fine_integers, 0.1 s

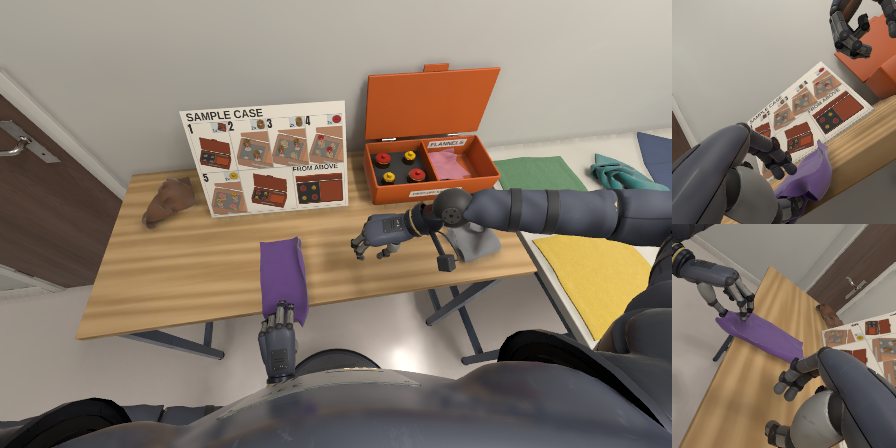R 375 -131 953, 3 14 -99, 17 97 14, 28, tips 15 25 124, 23 68 125, 6 69 125, -10 40 66, -22 39 60. L 288 85 867, 82 0 -57, -57 1 -82, 21, tips 15 -28 124, 24 -62 125, 6 -66 125, -10 -40 66, -21 -39 60. Base. Head -8 58. Camera 118 -10 1526, 52 -7 -85, -14 -99 0
37529,-13078,95336,2752,31060,2193,2842,1509,2515,12403,2346,6838,12487,631,6876,12498,-984,4012,6604,-2168,3928,5984,28784,8481,86663,-16381,16469,-8535,2114,1488,-2774,12435,2419,-6188,12533,617,-6588,12501,-985,-4022,6612,-2134,-3900,5970,0,0,0,-1385,10132

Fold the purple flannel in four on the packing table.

37526,-13078,95337,2752,31060,2192,2826,1509,2441,12412,2342,6832,12489,642,6885,12482,-988,4011,6615,-2151,3930,5990,28650,8501,86500,-16381,16473,-8526,1437,1488,-3169,12435,2418,-5747,12528,617,-6192,12501,-992,-4033,6593,-2083,-3899,5887,-4,2,-1,-1385,10122
